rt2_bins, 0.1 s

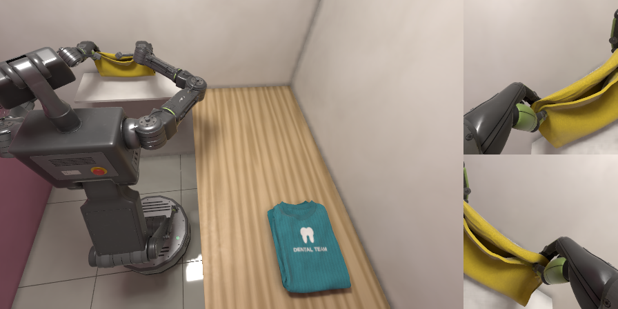R 673 -109 318, 49 9 -87, 86 6 50, 1, tips 22 44 123, 22 62 127, 4 58 125, -12 51 121, -27 54 109. L 666 115 321, 50 -7 -86, -86 3 -50, 2, tips 17 -44 122, 19 -62 126, 4 -60 127, -13 -52 122, -27 -53 110. Base. Camera -474 -392 1020, 55 -13 -82, -13 -99 7

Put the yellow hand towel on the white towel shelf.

0 135 128 125 128 128 128 255 128 128 128 128 128 128 128 128 128 128 128 128 128 128 128 135 128 125 128 128 129 255 128 128 128 128 128 128 128 128 128 128 128 128 128 128 128 128 128 128
